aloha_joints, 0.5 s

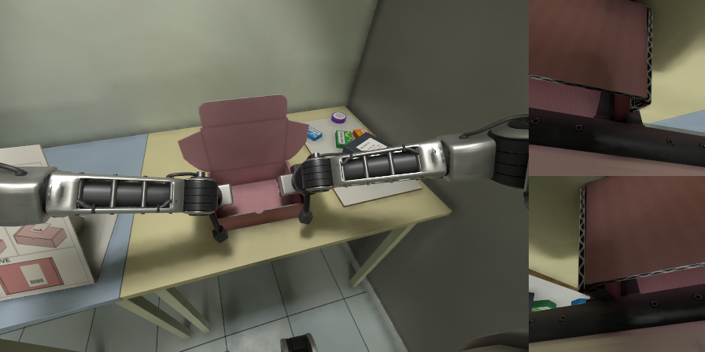R joints 73 42 -107 104 33 -57 83, 502 -162 22, 57 3 -82, -5 100 0, 10. L joints 76 22 -110 100 33 -70 100, 490 62 31, 59 2 -81, -4 100 0, 8. Torso joints 369. Base. Head -10 47. Camera 112 -13 503, 68 -12 -73, -18 -98 0
[1.330, 0.390, -1.919, 1.747, 0.580, -1.225, 1.742, 0.07, 1.282, 0.728, -1.863, 1.812, 0.571, -0.992, 1.454, 0.10, 0.369, 0.000, 0.000, 0.000, -0.177, 0.821]

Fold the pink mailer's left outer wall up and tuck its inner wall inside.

[1.290, 0.373, -1.939, 1.688, 0.550, -1.183, 1.755, 0.16, 1.244, 0.722, -1.873, 1.794, 0.491, -0.977, 1.498, 0.09, 0.367, 0.000, 0.000, 0.000, -0.178, 0.820]
